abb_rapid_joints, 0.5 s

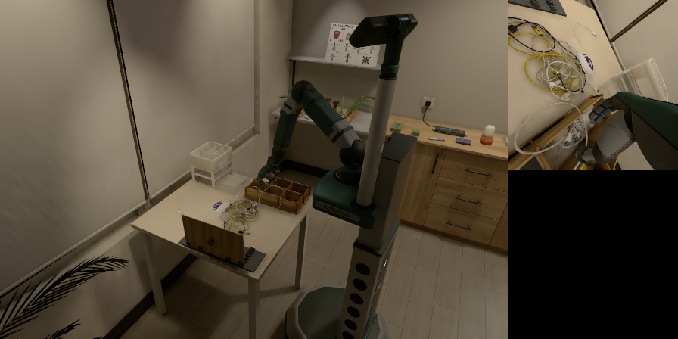R joints 12 50 116 -11 -34, 525 -105 129, -17 -31 -94, 93 26 -26, 54, tips 15 14 125, 24 82 126, 7 84 125. Torso joints 756. Base. Camera -329 1239 1151, 50 -70 -51, -82 -58 0
MoveAbsJ [11.9,49.8,115.7,-11.2,-34.4], vmax, fine, tool0;
g_MoveTo 54.0;
Set_thumb [15.3,14.1,124.5];
Set_index [23.5,81.9,125.5];
Set_middle [6.5,84.3,125.3];
Set_torso [756.2];
Set_base [0.0,0.0,0.0];

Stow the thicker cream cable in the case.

MoveAbsJ [-0.4,61.4,122.6,-45.7,-61.8], vmax, fine, tool0;
g_MoveTo 27.4;
Set_thumb [15.2,30.2,122.6];
Set_index [23.6,66.7,124.6];
Set_middle [6.5,68.8,124.4];
Set_base [0.1,0.0,0.0];
